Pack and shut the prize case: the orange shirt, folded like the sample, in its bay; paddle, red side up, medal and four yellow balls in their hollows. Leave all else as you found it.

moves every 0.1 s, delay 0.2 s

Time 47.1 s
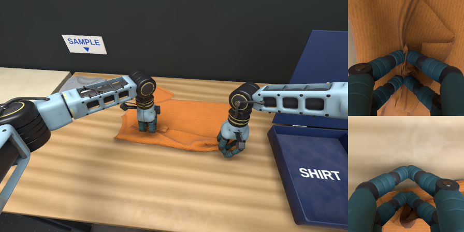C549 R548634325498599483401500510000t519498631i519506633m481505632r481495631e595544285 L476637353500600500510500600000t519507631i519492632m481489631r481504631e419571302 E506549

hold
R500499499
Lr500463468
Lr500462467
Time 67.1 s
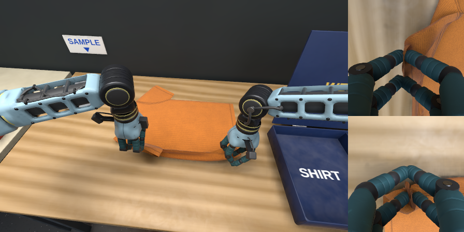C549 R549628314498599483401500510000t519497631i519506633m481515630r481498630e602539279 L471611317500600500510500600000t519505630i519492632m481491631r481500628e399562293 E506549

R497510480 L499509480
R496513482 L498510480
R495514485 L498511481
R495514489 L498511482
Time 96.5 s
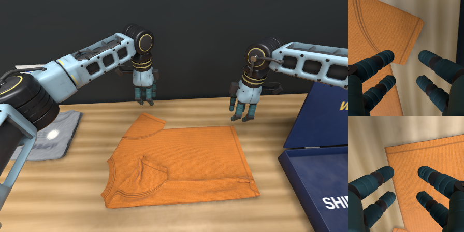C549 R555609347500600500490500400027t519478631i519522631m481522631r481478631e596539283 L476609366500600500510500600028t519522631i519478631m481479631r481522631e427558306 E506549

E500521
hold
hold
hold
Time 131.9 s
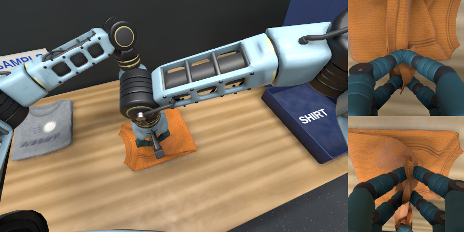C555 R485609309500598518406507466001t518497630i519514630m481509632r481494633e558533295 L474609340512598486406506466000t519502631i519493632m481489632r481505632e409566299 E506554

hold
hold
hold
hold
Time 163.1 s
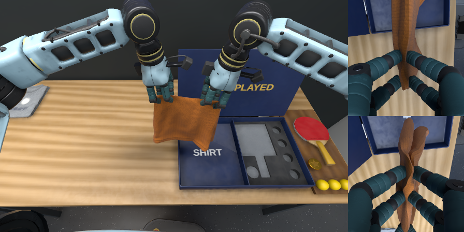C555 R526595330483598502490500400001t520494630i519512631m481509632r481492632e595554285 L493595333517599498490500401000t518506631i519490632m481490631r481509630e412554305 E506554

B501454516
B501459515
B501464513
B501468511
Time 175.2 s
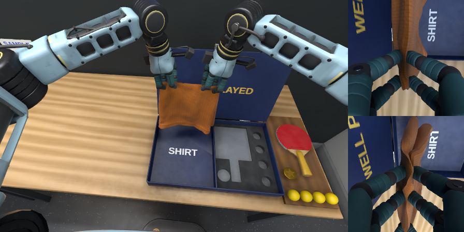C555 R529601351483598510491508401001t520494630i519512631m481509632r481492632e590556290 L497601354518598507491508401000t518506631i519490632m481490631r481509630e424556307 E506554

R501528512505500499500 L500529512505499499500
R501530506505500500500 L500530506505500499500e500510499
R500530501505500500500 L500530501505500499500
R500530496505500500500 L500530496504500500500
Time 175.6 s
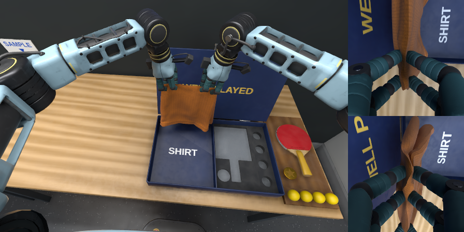C555 R529609356484598514491512401001t520494630i519512631m481509632r481492632e589558290 L497609359518598511491512401000t518506631i519490632m481489631r481509630e425559307 E506554

R500529493 L500528493504500500500
R499526487504499500500 L499525487504500500500
R498523481504499500500 L498522481504500499500
R498520475505500499500 L497519475504499499500
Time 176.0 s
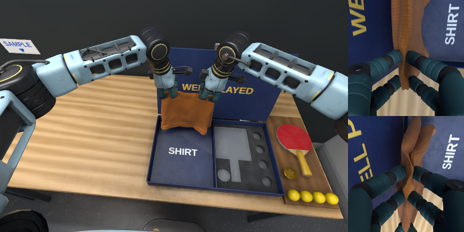C555 R529619355484597518491517402001t520494630i519512631m481509632r481492632e590563289 L497619358518597515491517402000t518506631i519490632m481489631r481509630e424562306 E506554

R497517472505500500500 L497518472504499499500
R498515472504500500500 L497515472504500499500
R498514474503500500500 L498513474504500500500
R498511478503500500500 L498511478503500500500
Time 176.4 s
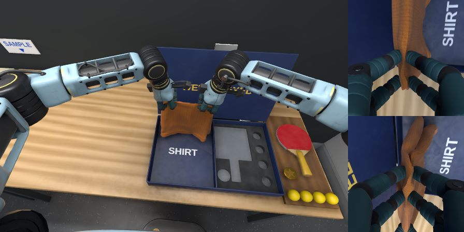C555 R529626347485596524491523403001t520494630i519512631m481509632r481492632e596567285 L496626350519596520491522403000t518506631i519490632m481489631r481509630e418567303 E506554

R498509481 L498509481502500500500
R498507485502499500500 L498507485
R499504488 L499504488501500500500
L499502492
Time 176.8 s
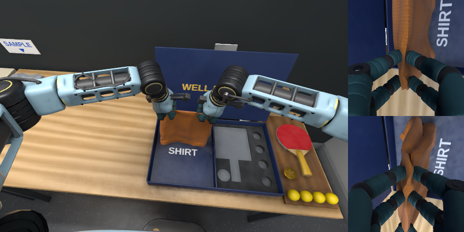C555 R528629342484595526491525404001t520494630i519512631m481508632r481492632e598568283 L496629345519595523491525404000t518506631i519490632m481489631r481509630e415568302 E506554

R500501495
hold
R500500499500500499500
L500500499
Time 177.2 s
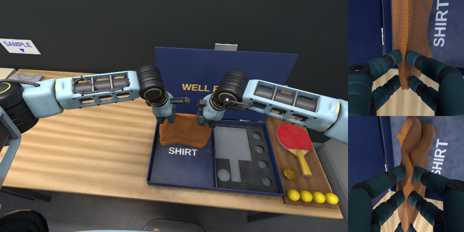C555 R528630340484595527491526404001t520494630i519512631m481508632r481492632e599569282 L495630343519595524491526404000t518506631i519490632m481489631r481509630e414569301 E506554

hold
hold
hold
hold
hold
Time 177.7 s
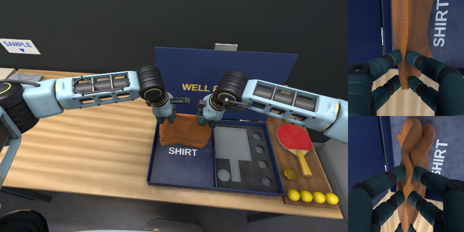C555 R528630340485595527491526404002t520494630i519512631m481508632r481492632e599569282 L496630343519595523491525404000t518506631i519490632m481489631r481509630e414569301 E506554

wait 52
R500494499 L500494499
R500488500500500500500 L500488500
R500478501499500500500 L500478502499500500500e500488503
R500470502497500500500 L500470503497500500500
R500464503497500500500 L500464504
R500463503496500500500 L500462503496500500500
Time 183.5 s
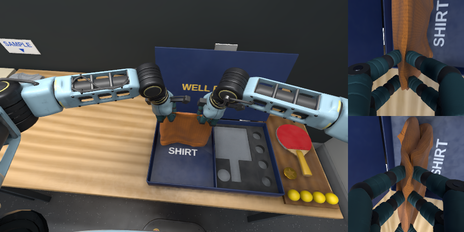C555 R528626340485595526491525404002t520494630i519512631m481508632r481492632e599567282 L496626343519595523491525404000t518506631i519490632m481489631r481509630e414566302 E506554

R500462504 L499462503
R499462503497500500500 L499461503497499500500
R498462503 L498462503
R497461503498500500500e494481507 L497462503498500500500
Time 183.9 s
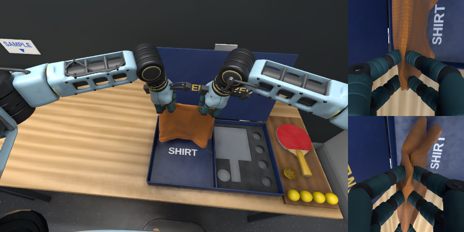C555 R528616341485596523491522403002t520494630i519512631m481508632r481492632e599563284 L496616344520596520491522403000t518506631i519490632m481489631r481509630e414563303 E506554

R496462503498500500500 L496462503498500501500
R495463503 L495463503498500501500
R495469503 L495468503e502485502
R496475502499499500500 L496476502e501488501
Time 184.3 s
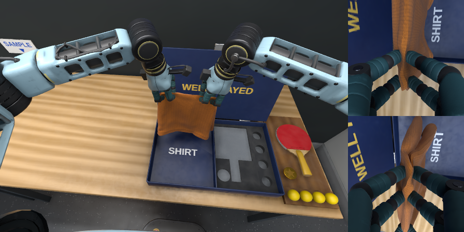C555 R527604343485597520491519402002t520494630i519512631m481509632r481492632e597557286 L495604345519597517491519402000t518506631i519490632m481489631r481509630e415558304 E506554

R497485500 L497485500499500500500e501490501
Le502497501
L499497499
hold
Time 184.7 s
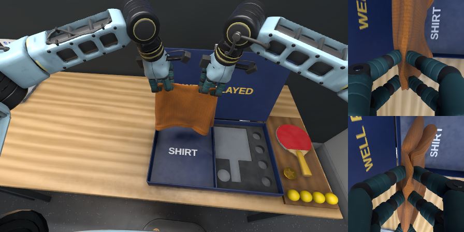C555 R526595344485597519491518402002t520494630i519512631m481509632r481492632e595554288 L493595347519597516491518402000t518506631i519490632m481489631r481509630e415554304 E506554

hold
hold
hold
hold
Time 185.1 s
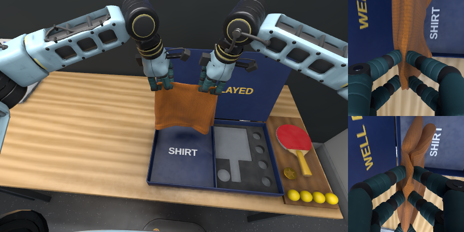C555 R526595344484597519491518402002t520494630i519512631m481509632r481492632e595553288 L493595347519597515491517402000t518506631i519490632m481489631r481509630e415554304 E506554

hold
B500501500
B501507500
B501515500
R498499500500500500500 B502525500
R495499500 B503534501
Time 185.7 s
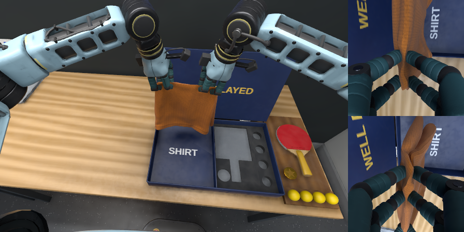C554 R525595344484597519491518402002t520494630i519512631m481509632r481492632e592553288 L493595347519597515491517402000t518506631i519490632m481489631r481509630e413554304 E506554

B504543501
B504550501
B504556501
B504560502
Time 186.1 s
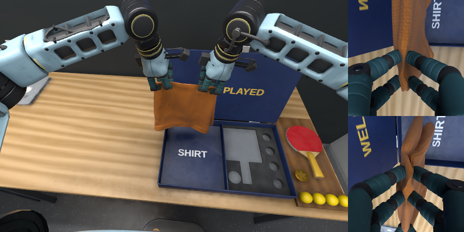C555 R525595344484597519491517402002t520494630i519512631m481509632r481492632e591553288 L493595347519597515491517402000t518506631i519490632m481489631r481509630e411554304 E506554

B505563502
B506566501
B506567501
B505566501
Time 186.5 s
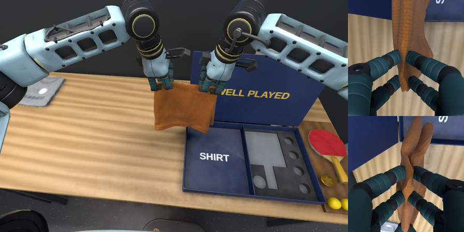C554 R526595344484597519491517402002t520494630i519512631m481509632r481492632e591553288 L493595347519597515491517402000t518506631i519490632m481489631r481509630e411554305 E506554

B505564502
B505561501
B504556501
B504549501
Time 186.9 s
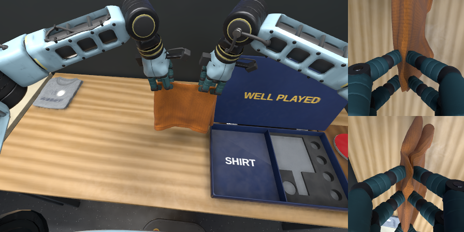C555 R526595344484597519491517402002t520494630i519512631m481508632r481492632e592553288 L493595347519597515491517402000t518506631i519490632m481489631r481509630e413554304 E506554

B503542501
B503534501
B502525501
B502516500
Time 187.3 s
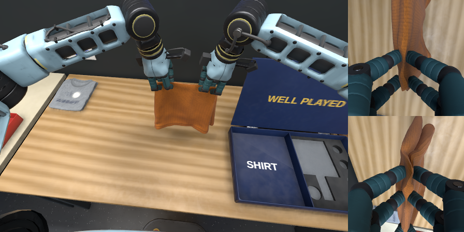C555 R526595344484597519491517402002t520494630i519512631m481508632r481492632e594553287 L494595347519597515491517402000t518506631i519490632m481489631r481509630e415554304 E506554

hold
hold
hold
B500500500
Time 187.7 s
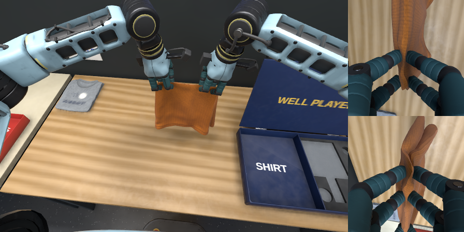C555 R526595344484597519491517402002t520494630i519512631m481508632r481492632e596553287 L494595346519597515491517402000t518506631i519490632m481489631r481509630e417554304 E506554

hold
hold
hold
hold
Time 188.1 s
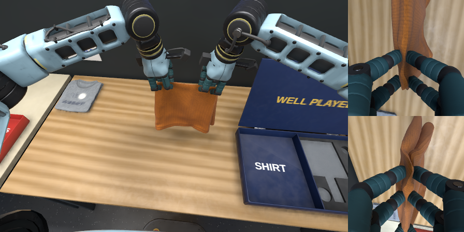C555 R526595344484597519491517402002t520494630i519512631m481508632r481492632e594553288 L493595347519597515491517402000t518506631i519490632m481489631r481509630e415554304 E506554

hold
hold
hold
hold
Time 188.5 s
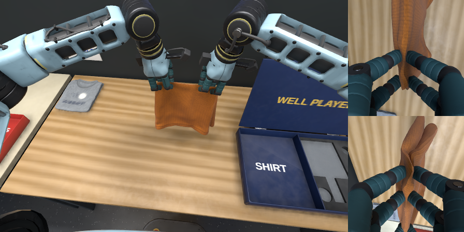C555 R526595344484597519491517402002t520494630i519512631m481508632r481492632e595553287 L493595347519597515491517402000t518506631i519490632m481489631r481509630e415554304 E506554

hold
hold
hold
hold
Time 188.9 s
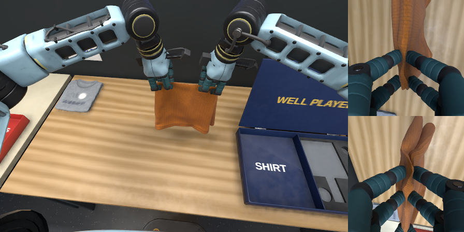C555 R526595344484597519491517402002t520494630i519512631m481508632r481492632e595553287 L493595347519597515491517402000t518506631i519490632m481489631r481509630e415554304 E506554

hold
hold
hold
hold
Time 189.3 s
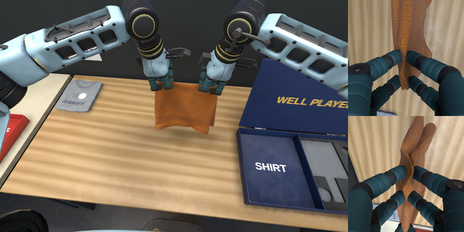C555 R526595344484597519491517402002t520494630i519512631m481508632r481492632e595553287 L493595347519597515491517402000t518506631i519490632m481489631r481509630e415554304 E506554

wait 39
R500500502 L500499502
R501500505501500500500 L500500505501500500500
R501500509 L501500509
R501501512 L501501512
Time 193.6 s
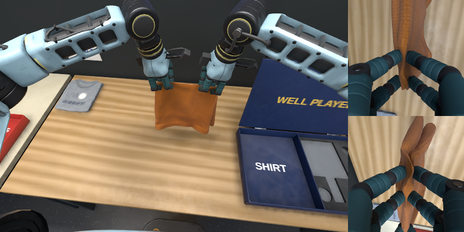C555 R526595344484597519491517402002t520494630i519512631m481508632r481492632e594553288 L493595347519597515491517402000t518506631i519490632m481489631r481509630e416554304 E506554

R502502515502500500500 L502501516502500500500
R502503518 L502503518
R503504520503501499500 L502504521503500500500
R503506522503501499500 L502506522503500500500
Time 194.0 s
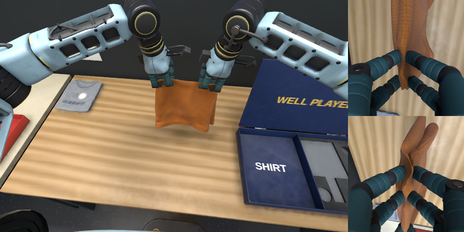C555 R526595349484597520491518402002t520494630i519512631m481508632r481492632e593554289 L494595352519597516491518402000t518506631i519490632m481489631r481509630e418554305 E506554

R503508524504501499500 L502508524504500500500
R503510525504501500500 L502510526
R503513526504500500500 L502512527504501500500
R503515527505500500500 L503515527504501500500
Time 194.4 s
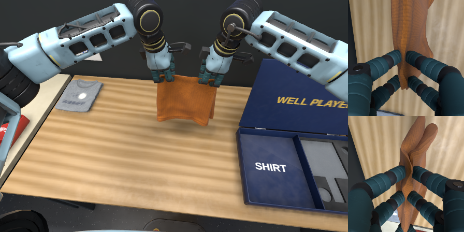C555 R527598356485596522490521403002t520494630i519512631m481508632r481492632e589554290 L495597359519596519490521403000t518506631i519490632m481489631r481509630e422555306 E506554

R503519528505500499500 L503519528505500499500
R503524528505500499500 L503524528505500499500
R503528526505500499500 L502528526506500499500
R503532522506500500500 L502532523506500500500
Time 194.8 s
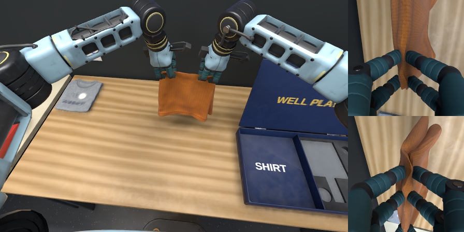C555 R528602364485596525490524403002t520494630i519512631m481508632r481492632e586556292 L495602367519596521490524403000t518506631i519490632m481489631r481509630e426556307 E506554

R502534515 L501535516505500500500e511512500
R501536507504500500500 L501536508504500499500
R500537500 L500537501
R500537494 L499537495
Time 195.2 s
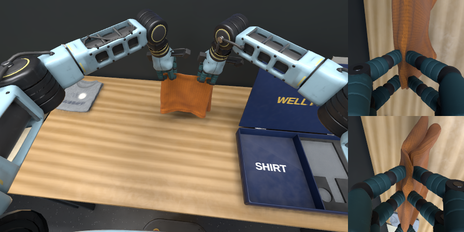C555 R529613373485594530490529405002t520494630i519512631m481508632r481492632e581561293 L496613376520594526489529405000t518506631i519490632m481489631r481508630e431561307 E506554

R499536487 L498536488501499500500
R498533481 L498534482
R498530475501500500500 L498530475m500541468
R497526470502500500500 L497527470501500500500
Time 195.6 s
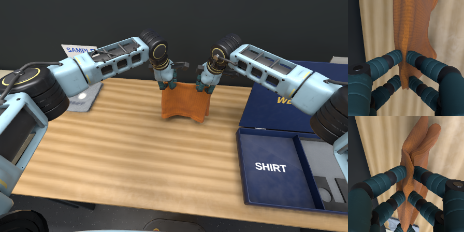C555 R529626371486594531490530405002t520494630i519512631m481508632r481492632e582567291 L496625375520594528490530405000t518506631i519490632m481489631r481508630e429567306 E506554

R497522467 L496522467502500500500
R496520464502500500500 L496520465e479508491
R496518463502500500500 L496518463502500499500e480506492
R496517462502500499500 L496517462502500499500
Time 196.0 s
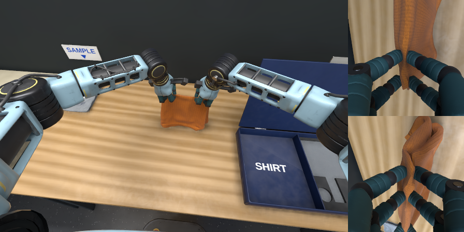C555 R528634362486593533490532406002t520494630i519512631m481508632r481492632e588570288 L495634366520593530490532406000t518506631i519490632m481489631r481508630e423571304 E506554

R497517463502500499500 L496516462502500500500
R496516463 L496517463502500500500
R496517463501499500500 L496517463
R496517464501499500500 L496517464
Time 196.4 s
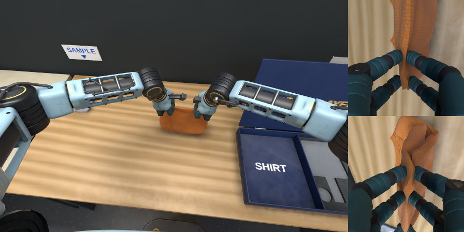C555 R527640351487592536490535407002t520494630i519512631m481508632r481492632e593573284 L494640355520592532490535407000t518505631i519490632m481489631r481508630e416573301 E506554

R496518464502499500500 L496517464501500500500
R496518464 L496518464
R496518464502500500500e507509491 L497518464502500500500
R497518465 L497518464
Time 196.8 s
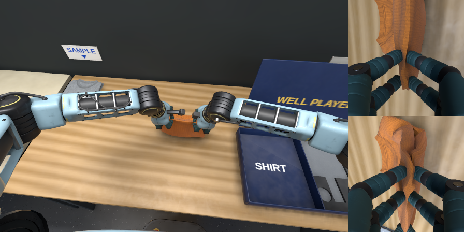C555 R525646340486592537490536407002t520494630i519512631m481508632r481492632e597577280 L493645344520592533490536407000t518505631i519490632m481489631r481508630e412576297 E506554

R497519465 L496519465e492509491
R497520465 L496520465e494509491
R496521466 L496521466t501473482i500541469m500538472r500466475e495510491
R496522466 L496522466t501476485i500538474m500535476r500469480e495512490
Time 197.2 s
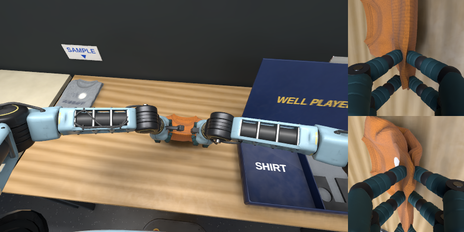C554 R524651329487591539490538408002t520494630i519512631m481508632r481492632e599580277 L492651333521591535490538408000t518505631i519490632m481489631r481508629e409579294 E506554

R497522467 L497522467t501473482i500541469m500538472r500466475e496513490
R497523467 L497523467t501471480i500544465m500541468r500463472e497513490
R497523469 L497523468
R497524470499500500500 L497524470
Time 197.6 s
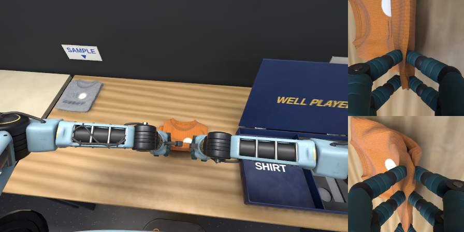C554 R523658320487591539490538408002t520494630i519512631m481508632r481492632e599583275 L491658324521591535490538408000t518506631i519489632m481489631r481508630e408582292 E506554

R497524472 L497523473499500500500
R497523474 L497523474
R498521477 L497522477
R498520479499499500500 L498520479
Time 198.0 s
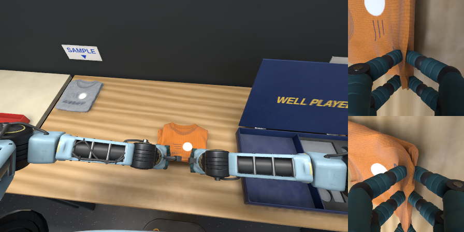C554 R522667310487592538490537408002t520494630i519512631m481508632r481492632e598589271 L490667313520592534490537408000t518505631i519490632m481489631r481508629e408588288 E506554

R498517482 L498517482499500500500
R498515484499500500500 L498516483
R499513485499500500500 L498513485498500500500
R499511487499500500500e498504498 L499511487
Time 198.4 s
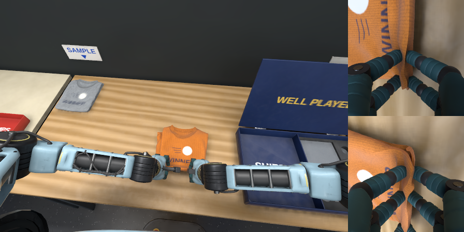C554 R522673304486592537490536407002t520494630i519512631m481508632r481492632e598592269 L489672307521592534490536407000t518505631i519490632m481489631r481508629e408591286 E506554

R499509489499500500500e498501502 L499508489
R500507491499500500500e497498505 L499507491e502502500
R500504494 L499505494
hold
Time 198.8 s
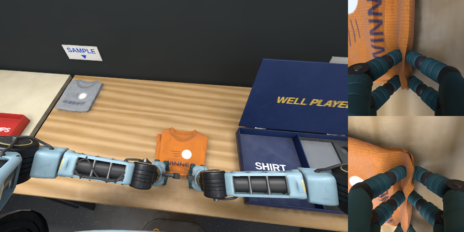C554 R521677299486592536490535407002t520494630i519512631m481508632r481492632e597593269 L489677303521592532490535407000t518505631i519490632m481489631r481508630e408593284 E506554

hold
hold
R500500499t499527482i500459470m500459467r500541465 L500500499499499500500t500472481i500543466m500540469r500464472
Rt499516490i500470482m500471480r500529479 Lt500483489i500531479m500529481r500475484
R500500499499500500500t499492499i500497496m500499496r500500495 L499500499t500507498i500503495m500502496r500501498
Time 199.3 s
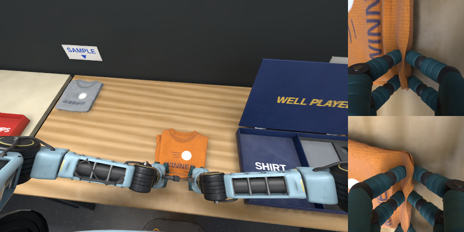C554 R521678298486592536490534407002t520495630i519513631m481508632r481492632e596593269 L489678302521592532490535407000t518505631i519490632m481489631r481508630e409593284 E506554

R500500498t499475501i500518500m500522500r500478499 L499500498499500499500t501525501i500480499m500481500r500522502
R499500497498500500500t499473501i500522500m500527500r500474499 L499500497498500499500t501527501i500475500m500477500r500525502
R499499495t499478500i500522501m500525500r500475500 L500500495498500500500t500522500i500476500m500477500r500525500
R499499494497500501500t500492500i500510500m500511500r500489500 L500499494497500500500t500508500i500489500m500489500r500511500
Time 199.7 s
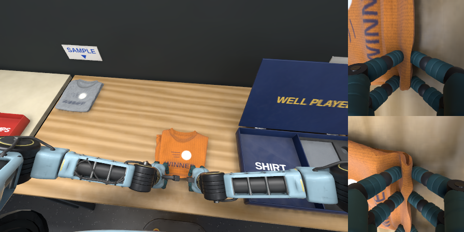C554 R521678298486593535490534406024t519479631i519519630m481518631r481482631e596593269 L488678302521593531490534406022t519521631i519482631m481480631r481519631e408593284 E506554

R499499493497500501500t500499500m500503500r500497500 L499499492497500501500t500501500i500497500m500497500
R499499492496500501500m500499500r500501500 L499499491496500500500m500501500
R499499490496500500500 L499499490496500501500i500501500m500502500
R499498490495500500500t500501500 L499499490495500500500t500499500
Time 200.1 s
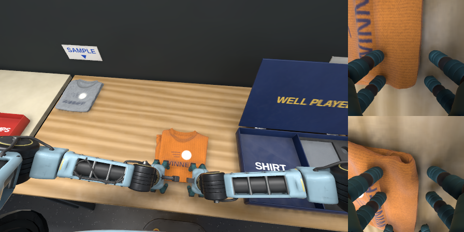C554 R521678296486594532490531405051t518466631i519533631m481534631r481466631e597593269 L488677300520594528490531405052t519534631i519466631m481465631r481533631e408593284 E506554

R499499489495500500500i500500501 L499499490495500501500r500499500
R499499490495500501500 L499499490495500500500
R499499490496500501500i500499500 L500499490495500501500
R500499492496500501500 L500499491496500500500
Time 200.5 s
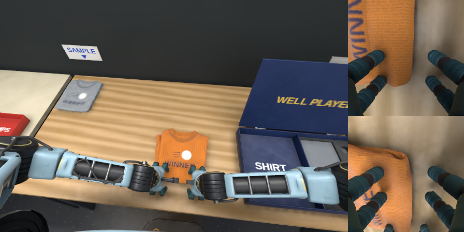C554 R520677293486595527490526404051t518467631i519534631m481533631r481467631e597593269 L488677297520595523490525404050t519533631i519467631m481467631r481534631e408592284 E506554

R500498493497500500500 L500498492497500500500
R500494495497500500500 L499494495497500500500
R501489497 L498489497
R502481498498500500500e506489505 L497481499498500501500
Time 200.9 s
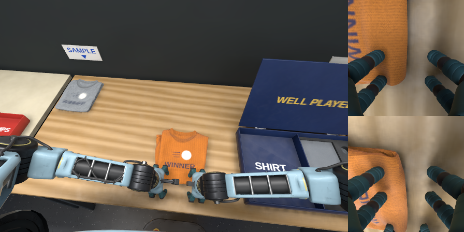C554 R520677291485596523489521403050t518467631i519533631m481533631r481467631e597592269 L488677294520596519490521403050t519533631i519467631m481467631r481533631e407592284 E506554

R504476499497500500500 L496476500498500501500
R505475500497500500500 L494474502497500501500
R508478501496500500500 L493477503496500500500
R510482504496500501500 L491482507496500500500
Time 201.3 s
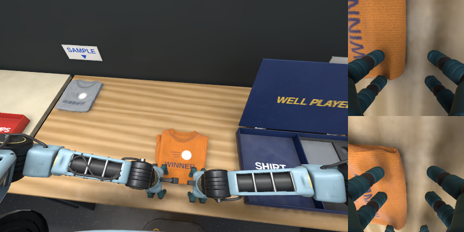C554 R521671290485597520489519402049t518467631i519533631m481533631r481467631e600589270 L487671294519597517490519402050t519533631i519467631m481467631r481533631e405589285 E506554

R512485507496500501500 L490486509496500500500
R513488512496500501500 L489488514496500501500e493484506
R515490516496500500500 L489489518496500501500
R517491521496500500500 L487491524496500501500
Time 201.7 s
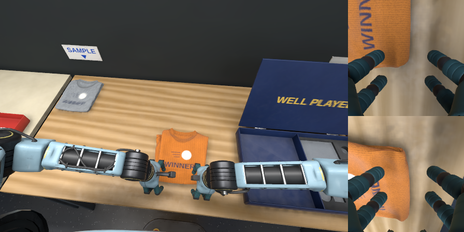C554 R524665292484597516489515402049t518467631i519533631m481533631r481467631e604584270 L484665296519597512490514402050t519533631i519467631m481467631r481533631e402585286 E506554

R519492524496500500500 L486492528496500500500
R521492528496500500500 L485493532496500500500
R523493532496500500500 L484493535496500500500
R525494536496500500500 L483494540496500501500
